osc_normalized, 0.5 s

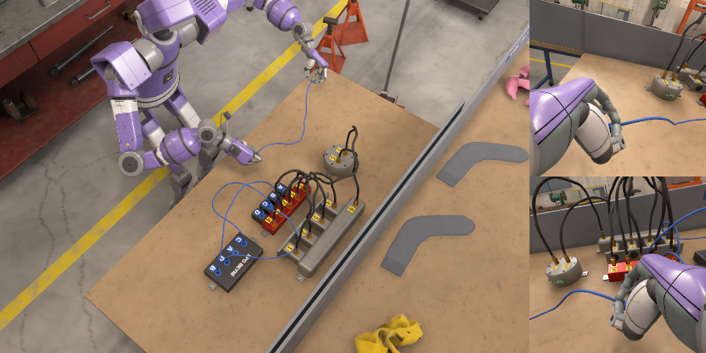R 531 -29 110, 18 64 -75, 96 -27 0, 0, tips 18 38 106, 19 53 108, 7 44 63, -10 42 56. L 470 388 95, 22 -67 -71, -95 -31 1, 0, tips 17 -39 105, 19 -54 108, 6 -45 63, -10 -43 56. Base. Camera 1277 -829 1639, -37 41 -84, 77 64 -3

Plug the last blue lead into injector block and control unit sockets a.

[0.000, 0.000, 0.000, 0.000, 0.000, 0.000, 1.00, 0.000, 0.000, 0.000, 0.000, 0.000, 0.000, 0.000, 0.000, 0.000, 0.000, 0.000, 0.000, 0.167, -0.592, 0.032, -0.049, -0.019, -0.043, 0.99, 0.000, -0.018, -0.012, 0.001, 0.016, -0.011, 0.000, 0.000, 0.000, 0.000, 0.000, 0.000, 0.000, 0.000, 0.000]
